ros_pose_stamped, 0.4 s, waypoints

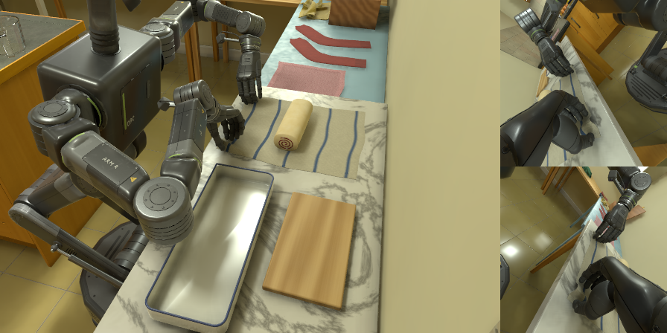R 323 58 876, 21 2 -98, 3 100 3, 31, tips 14 20 125, 20 69 126, 4 64 126, -13 67 121, -27 68 109. L 320 297 876, 20 -2 -98, -5 100 -3, 32, tips 14 -21 124, 21 -69 125, 4 -67 125, -12 -67 122, -27 -67 109. Base. Camera 644 -748 1528, -22 72 -65, 96 29 0
right_pose: {position: {x: 0.3231, y: 0.0584, z: 0.8761}, orientation: {x: 0.017, y: 0.994, z: 0.014, w: 0.103}}
right_gripper: {position: 0.0311}
right_thumb: {thumb_x: 0.0142, thumb_y: 0.0204, thumb_z: 0.1246}
right_index: {index_x: 0.0205, index_y: 0.0690, index_z: 0.1261}
right_middle: {middle_x: 0.0041, middle_y: 0.0639, middle_z: 0.1259}
right_ring: {ring_x: -0.0125, ring_y: 0.0671, ring_z: 0.1215}
right_little: {little_x: -0.0275, little_y: 0.0676, little_z: 0.1090}
left_pose: {position: {x: 0.3200, y: 0.2973, z: 0.8755}, orientation: {x: -0.024, y: 0.994, z: -0.011, w: 0.103}}
left_gripper: {position: 0.0321}
left_thumb: {thumb_x: 0.0142, thumb_y: -0.0210, thumb_z: 0.1242}
left_index: {index_x: 0.0209, index_y: -0.0690, index_z: 0.1251}
left_middle: {middle_x: 0.0036, middle_y: -0.0673, middle_z: 0.1250}
left_ring: {ring_x: -0.0121, ring_y: -0.0673, ring_z: 0.1216}
left_little: {little_x: -0.0272, little_y: -0.0673, little_z: 0.1089}
base: {forward: 0.0000, left: 0.0000, turn_left: 0.000}

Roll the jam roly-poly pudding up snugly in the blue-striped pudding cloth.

right_pose: {position: {x: 0.3233, y: 0.0647, z: 0.8721}, orientation: {x: 0.017, y: 0.995, z: 0.012, w: 0.102}}
right_gripper: {position: 0.0126}
right_thumb: {thumb_x: 0.0154, thumb_y: 0.0292, thumb_z: 0.1242}
right_index: {index_x: 0.0211, index_y: 0.0576, index_z: 0.1252}
right_middle: {middle_x: 0.0041, middle_y: 0.0541, middle_z: 0.1253}
right_ring: {ring_x: -0.0125, ring_y: 0.0590, ring_z: 0.1215}
right_little: {little_x: -0.0275, little_y: 0.0593, little_z: 0.1090}
left_pose: {position: {x: 0.3198, y: 0.2909, z: 0.8735}, orientation: {x: -0.024, y: 0.994, z: -0.011, w: 0.102}}
left_gripper: {position: 0.0110}
left_thumb: {thumb_x: 0.0150, thumb_y: -0.0274, thumb_z: 0.1243}
left_index: {index_x: 0.0209, index_y: -0.0624, index_z: 0.1253}
left_middle: {middle_x: 0.0036, middle_y: -0.0590, middle_z: 0.1251}
left_ring: {ring_x: -0.0121, ring_y: -0.0591, ring_z: 0.1217}
left_little: {little_x: -0.0272, little_y: -0.0611, little_z: 0.1089}
base: {forward: -0.0003, left: 0.0004, turn_left: 0.000}
